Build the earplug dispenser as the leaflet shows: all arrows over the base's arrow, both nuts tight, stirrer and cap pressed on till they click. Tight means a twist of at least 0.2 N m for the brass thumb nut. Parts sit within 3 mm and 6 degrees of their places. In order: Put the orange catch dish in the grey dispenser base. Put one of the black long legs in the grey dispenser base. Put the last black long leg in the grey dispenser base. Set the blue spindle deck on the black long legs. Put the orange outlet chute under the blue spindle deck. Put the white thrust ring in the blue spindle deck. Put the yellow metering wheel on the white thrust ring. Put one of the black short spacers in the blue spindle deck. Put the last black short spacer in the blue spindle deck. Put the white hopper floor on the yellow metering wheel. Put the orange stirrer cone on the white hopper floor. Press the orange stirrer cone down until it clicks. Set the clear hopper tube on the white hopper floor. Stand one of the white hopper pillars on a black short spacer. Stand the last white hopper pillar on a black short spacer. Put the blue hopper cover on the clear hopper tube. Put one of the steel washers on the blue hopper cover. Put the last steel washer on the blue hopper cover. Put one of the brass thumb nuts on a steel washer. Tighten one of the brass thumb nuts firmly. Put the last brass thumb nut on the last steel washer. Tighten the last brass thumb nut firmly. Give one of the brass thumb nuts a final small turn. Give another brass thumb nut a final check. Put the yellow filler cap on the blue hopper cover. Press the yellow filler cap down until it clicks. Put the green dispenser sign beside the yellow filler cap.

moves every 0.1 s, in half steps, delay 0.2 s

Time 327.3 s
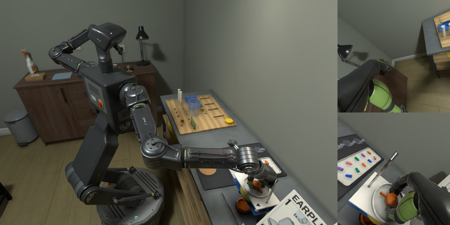C534 R582669369499600503595500531034t515521624i524570625m506571625r490542557l479539552e486623367 L393612617500600500427500432096t515512623i521394624m504394625r487393622l472396602e321594560

Rr500499507l500500503
R500492500498500500500r500499505l500501503
R500486500496500501500l500501503
R500482502496500501500l500500502
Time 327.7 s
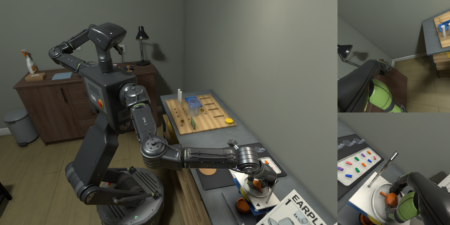C534 R582668368499600502595500531035t515522624i524571625m506571625r490541565l478539557e486622367 L393612617500600500427500432096t515512623i521394624m504394625r487393622l472396602e321594560

R501482504496500501500
R500482502r500500501l501500501
R500484502498500498500l501500501
R500490502
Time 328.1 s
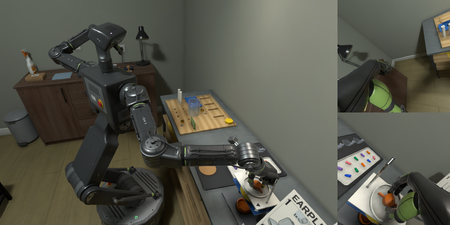C534 R582665368499600500595501531035t515522624i524571625m506571625r490540566l478539559e487621367 L393612617500600500427500432096t515512623i521394624m504394625r487393622l472396602e321594560

R500496502498500500500
hold
R500498502
Rt500506500i500496500m501495500
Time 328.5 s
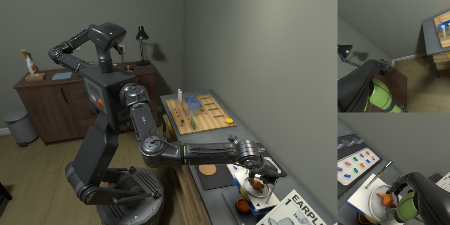C534 R582664368499600499595501531035t515522624i524571625m506571625r490540566l479539559e486620367 L393612617500600500427500432096t515512623i521394624m504394625r487393622l472396602e321594560

hold
R503500504i500496500m500495500
Rt500505500i500496500m500495500
Rt500501500i500501500m500499500
R500500502t500509497i500496499m500496498r500500499l500500499
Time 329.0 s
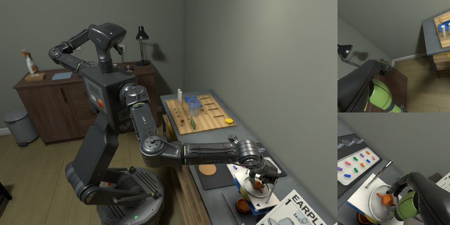C534 R583664368499600499595501531023t515528625i524567625m506566625r490540566l479539559e487620367 L393612617500600500427500432096t515512623i521394624m504394625r487393622l472396602e321594560

R500504502t500501500i500497500m500499500l500499500
R500506502t501510497i499495499m500495498r500500498l500500499
R500506502t502518494i499491498m499491497r500500497l500500498
R500506502t502517494i499493498l501500497
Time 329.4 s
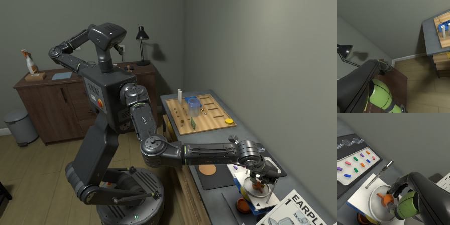C534 R583665368499600499595501531015t515533624i523563625m506563625r490540565l479539559e487621367 L393612617500600500427500432096t515512623i521394624m504394625r487393622l472396602e321594560

R498508500t501509497i500498499m500493498r500500497l501500497
R500512500t500501500i500501500m500497499r500500497
R500516500t500499501i500502501m501499500l500501498
R500520502r499501498
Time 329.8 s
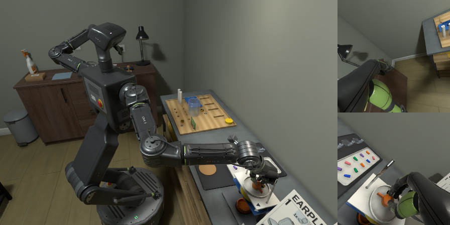C534 R582665368500600499595500531008t516537622i523560624m506561624r491540562l479539556e486621367 L393612617500600500427500432096t515512623i521394624m504394625r487393622l472396602e321594560

R500520500
R500522500
Rr500501499
Rr500501498l500501499
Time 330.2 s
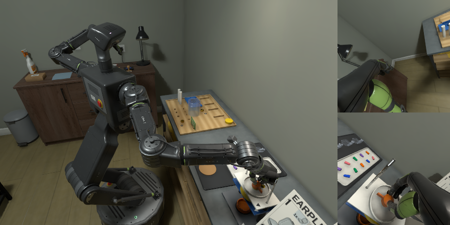C534 R583665368501600499595500531011t516536623i523562625m506561623r490541560l479540554e486621367 L393613617501600500427500432096t515512623i521394624m504394625r487393622l472396602e321594560

Rt500499500i500501500
Rm500500501r500500499
Rt500498501r500500501
R500524500t500501500m500499501
Rt500502500i500499500l501499501
R498526498
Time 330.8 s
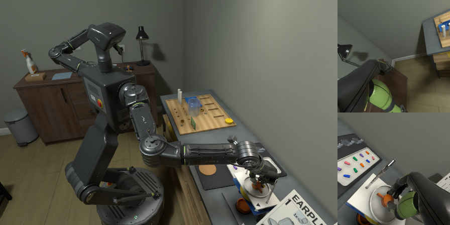C534 R583666369501600499595500531012t515534623i523563625m506560623r490542560l478541553e487621367 L393613617501600500427500432096t515512623i521394624m504394625r487393622l472396602e321594561

hold
hold
R498516500t500500501i500502500m500501501r500500501l500500501
R498506500t500492501i500508500m500508502r500500502l500500502
R500492500t500483501i501515500m500516502r500501503
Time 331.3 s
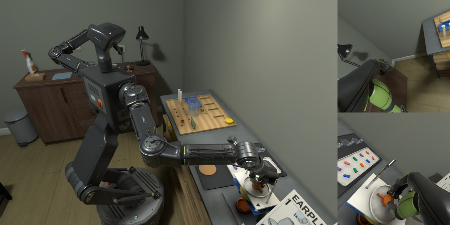C534 R583666369500600499595500531012t515535623i523563625m506561623r490541560l479540555e487621367 L393613617500600500427500432096t515512623i521394624m504394625r487393622l472396602e321594561

R500476500t500480501i501515500m501518502r500501503
R500464502r500500502l500500502
R498466502m500505500r500500502
R499478504r500499501
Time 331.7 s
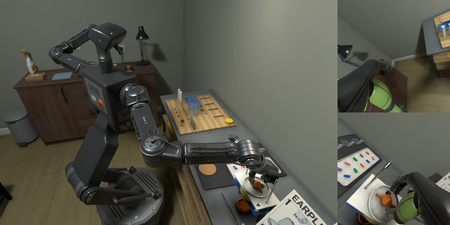C534 R583661368499600499595501531048t515515624i524578625m507579625r490542564l479540557e487619367 L393612617500600500427500432096t515512623i521394624m504394625r487393622l472396602e321594560

R500492502r500499501l500500502
Rr500499501
hold
R501496504t500495500i500506500m500506500r500499501l500499501
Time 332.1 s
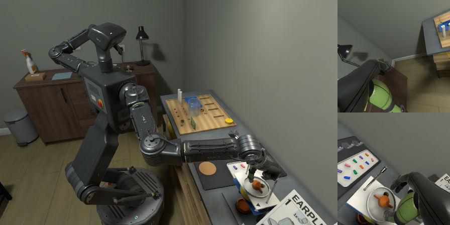C534 R582659368499600499595501531050t515514624i524579625m506579625r490541565l478540559e487619367 L393612617500600500427500432096t515512623i521394624m504394625r487393622l472396602e321594560

R501484504t500483500i500518500m500518500
R498470502t500475499i499525500m500526500l501499500
R498452502
R498438509i500510498
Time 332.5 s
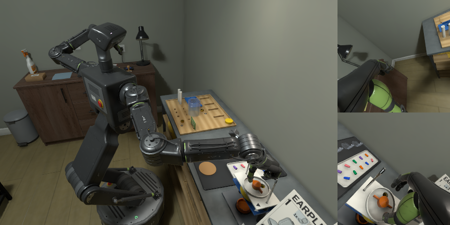C534 R582656368499600499595501531081t515499625i524596626m506595626r490540566l478539560e487618367 L393612617500600500427500432096t515512623i521394624m504394625r487393622l472396602e321594560

R494428523i500502499e504490501
R492424542t500499500
R487440570
R480464591
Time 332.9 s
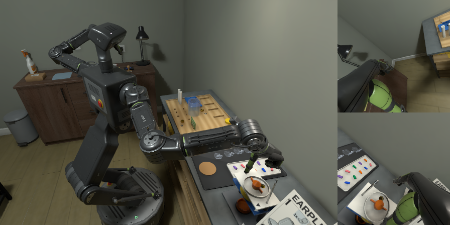C534 R581642373500600499595501531096t515488623i523602626m506606625r490540566l479539559e488615367 L393612617500600500427500432096t515512623i521394624m504394625r487393622l472396602e321594560

R478488602
R479504606
R479514606e502502502
R479516604
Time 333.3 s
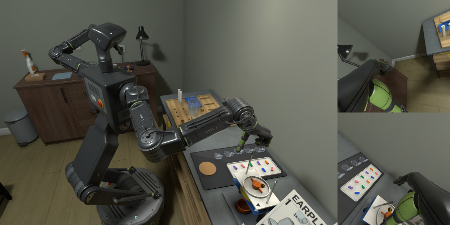C534 R577638393500600498595501531096t515488623i523602626m506606625r490540566l479539559e486614366 L393612617500600500427500432096t515512623i521394624m504394625r487393622l472396602e321594560

R479514606502498500500
R479516606
R479516608
R479516606e538498517
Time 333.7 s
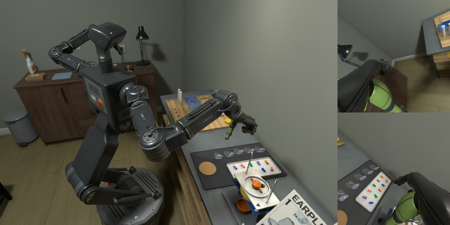C534 R571642419500600499595501532096t515488623i523602626m506606625r490540566l479539559e488613367 L393612617500600500427500432096t515512623i521394624m504394625r487393622l472396602e321594560

R479514604500498500500e546500520
R479514606
R479516606
R479516606
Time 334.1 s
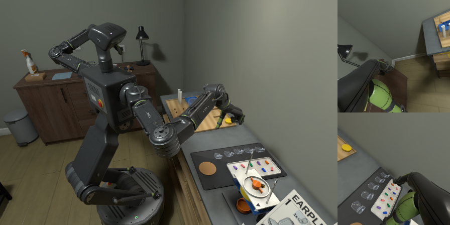C534 R567645438500600499595501532096t515488623i523602626m506606625r490540566l479539559e498612371 L393612617500600500427500432096t515512623i521394624m504394625r487393622l472396602e321595560

R479516606
R479516604
R479516606500498502500
R479516604
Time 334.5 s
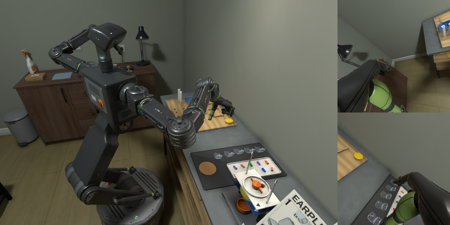C534 R562649461500600499595501532096t515488623i523602626m506606625r490540566l479539559e514611381 L393612617500600500427500432096t515512623i521394624m504394625r487393622l472396602e321594560

R479516604
R479514604e567504587
R479514604e558500593 Le500496498
R477514604502498498500
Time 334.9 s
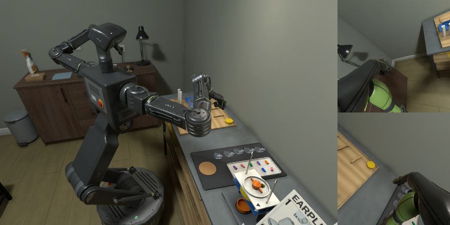C534 R557653483499600499594501533096t515488623i523602626m506606625r490540566l479539559e529612399 L393612617500600500427500432096t515512623i521394624m504394625r487393622l472396602e321594560

R478516602
R476516602
R478514602
R478514602500498500500e520504606
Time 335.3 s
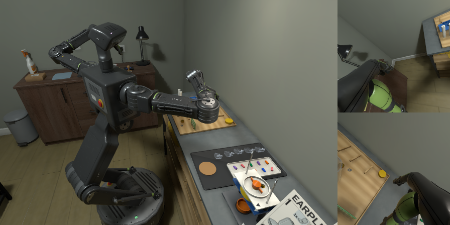C534 R553656506500600499594500534096t515488623i523602626m506606625r490540566l479539559e539613421 L393612617500600500427500432096t515512623i521394624m504394625r487393622l472396602e321594560

R476516602e512500606
R476514602
R478516600
R479518597
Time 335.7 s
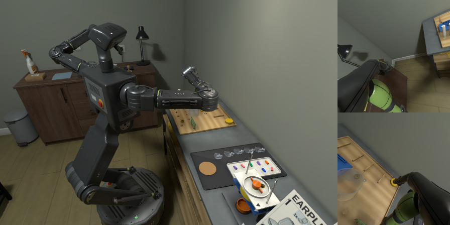C534 R548660529500600498594501535096t515488623i523602626m506606625r490540566l479539559e542614445 L394613617500600500427500432096t515512623i521394624m504394625r487393622l472396602e321595560

R480526589
R481532575502498500500
R486538554
R492538534e488512533
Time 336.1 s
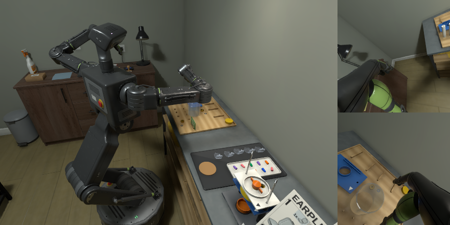C534 R543667550500600498594501535096t515488623i523602626m506606625r490540566l479539559e539618465 L393613618500600500427500432096t515512623i521394624m504394625r487393622l472396602e321595560

R495534515e493512516
R498524502
R500514498
R499504496
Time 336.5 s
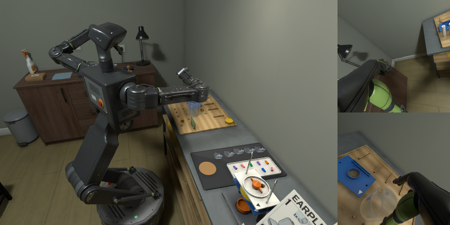C534 R542673553500600499594501535096t515488623i523602626m506606625r490540566l479539559e537621469 L394613617500600500427500432096t515512623i521394624m504394625r487393622l472396602e321594560

hold
hold
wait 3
R501498494
hold
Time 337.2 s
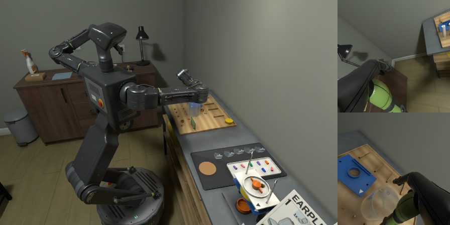C534 R542674553500600499593500535096t515488623i523602626m506606625r490540566l479539559e537621469 L393613618500600500427500432096t515512623i521394624m504394625r487393622l472396602e321594560

hold
hold
R498508498
R498522498
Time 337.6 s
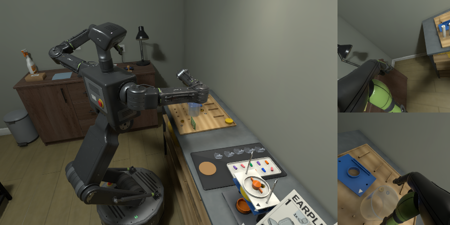C534 R542674553500600499594500535096t515488623i523602626m506606625r490540566l479539559e537621469 L394613618500600500427500432096t515512623i521394624m504394625r487393622l472396602e321594560

R499532496
R501534496
R502530498
R500520498
